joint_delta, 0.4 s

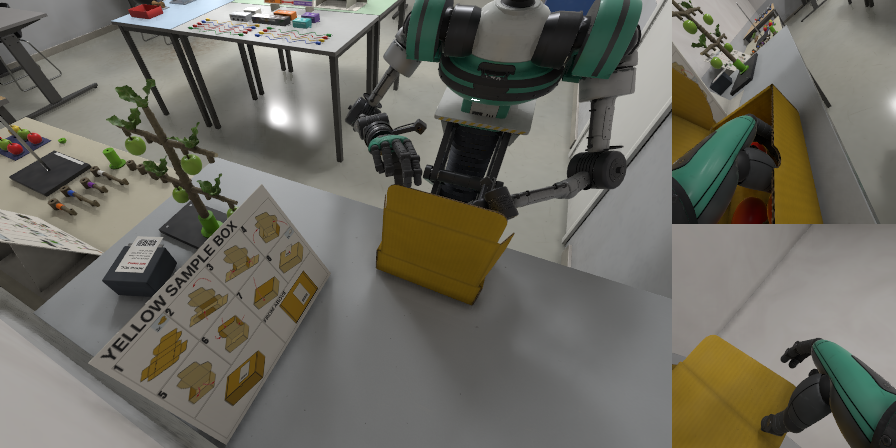R joints 29 29 -19 112 46 -21 -6, 603 -82 1086, 73 49 -47, 39 26 88, 79, tips 15 0 125, 24 94 125, 6 94 125, -10 40 66, -22 39 60. L joints 37 20 -43 91 64 -66 -42, 468 -29 799, 3 -12 -99, -17 98 -12, 5, tips 15 -37 124, 24 -57 125, 6 -56 125, -10 -40 66, -22 -39 60. Torso joints 253. Base. Camera 1045 14 1497, -57 -33 -75, -44 90 -6

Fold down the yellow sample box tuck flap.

R486504492496502521492500t500500500i500500500m500500500r500500500l500500500 L492498497484502511484512t499511502m500500500r500500500l500500500 B500500500
